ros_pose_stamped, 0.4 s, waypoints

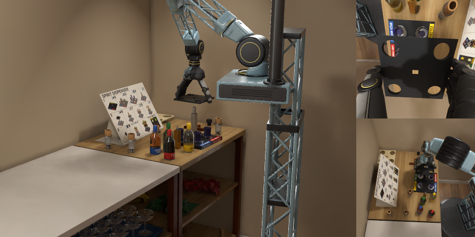R 438 -388 233, -1 0 -100, 97 -26 -1, 152, tips 0 -94 175, 30 90 177, 0 91 177, -30 90 177. Base. Camera -310 2367 827, 28 -93 -24, -96 -29 1
pose: {position: {x: 0.4377, y: -0.3875, z: 0.2326}, orientation: {x: -0.793, y: -0.609, z: 0.004, w: 0.001}}
gripper: {position: 0.1523}
thumb: {thumb_x: 0.0000, thumb_y: -0.0944, thumb_z: 0.1751}
index: {index_x: 0.0303, index_y: 0.0901, index_z: 0.1770}
middle: {middle_x: 0.0000, middle_y: 0.0907, middle_z: 0.1768}
ring: {ring_x: -0.0303, ring_y: 0.0903, ring_z: 0.1768}
base: {forward: 0.0000, left: 0.0000, turn_left: 0.000}

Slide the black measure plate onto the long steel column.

pose: {position: {x: 0.4247, y: -0.3373, z: 0.2168}, orientation: {x: -0.796, y: -0.606, z: 0.006, w: 0.006}}
gripper: {position: 0.1467}
thumb: {thumb_x: 0.0000, thumb_y: -0.0700, thumb_z: 0.1831}
index: {index_x: 0.0303, index_y: 0.0766, index_z: 0.1812}
middle: {middle_x: 0.0000, middle_y: 0.0816, middle_z: 0.1801}
ring: {ring_x: -0.0303, ring_y: 0.0760, ring_z: 0.1809}
